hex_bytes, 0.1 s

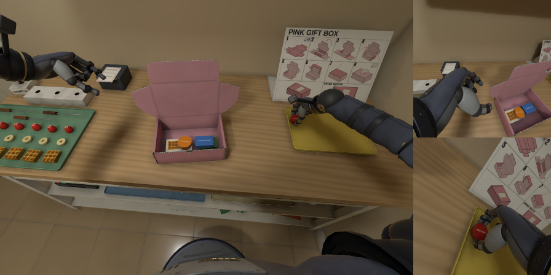R 382 579 522, 0 100 0, 18 0 98, 39, tips 15 18 124, 24 72 125, 6 72 125, -10 40 62, -21 40 56. L -301 318 417, 65 76 5, 8 -1 -100, 33, tips 15 -14 125, 15 -79 125, 6 -44 75, -10 -40 66, -22 -39 59. Base. Head -8 54. Camera 601, 0 81 59, 100 0 0

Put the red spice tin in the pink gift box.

800800800800800800C078008008008008008008008008008007FF7EF800800800800800800800800800A8F800800800800800800800800800800800800800800800800800800800800
